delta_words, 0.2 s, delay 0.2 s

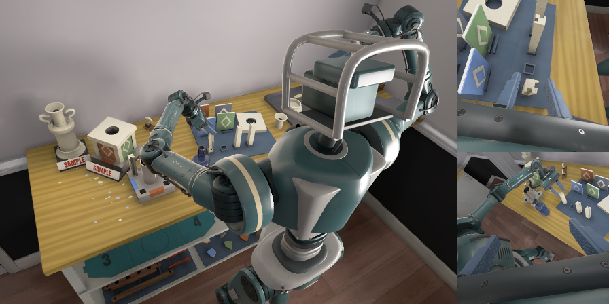R 361 412 844, -79 61 -5, 21 33 92, 110. L 2 819 962, 61 77 19, 29 0 -96, 38. Base. Camera 968, 6 70 71, 100 -9 0

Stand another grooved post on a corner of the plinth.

R right 0 L down 25 tipaway 0 B500500500
